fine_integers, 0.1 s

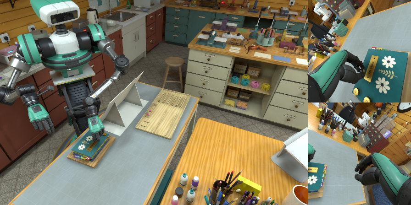R 551 -233 279, 25 3 -97, 95 17 25, 4, tips 15 37 124, 23 56 126, 6 56 126, -10 40 66, -21 39 60. L 546 -34 100, 1 2 -100, -100 7 -1, 5, tips 14 -35 124, 24 -57 125, 6 -54 125, -10 -43 56, -22 -42 51. Base. Camera 1384 -160 977, -67 41 -61, 52 86 1
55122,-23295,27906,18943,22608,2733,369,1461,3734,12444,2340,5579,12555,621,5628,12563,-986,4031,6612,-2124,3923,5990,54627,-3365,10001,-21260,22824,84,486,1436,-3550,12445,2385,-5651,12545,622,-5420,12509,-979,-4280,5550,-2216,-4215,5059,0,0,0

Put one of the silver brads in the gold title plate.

55055,-23267,27862,18948,22615,2730,368,1457,3709,12462,2339,5506,12547,619,5549,12552,-996,4058,6570,-2131,3934,5954,54553,-3314,9899,-21253,22805,84,0,1466,-4481,12182,2300,-5115,12358,607,-5050,12330,-995,-4213,5593,-2184,-4216,5055,-10,7,2
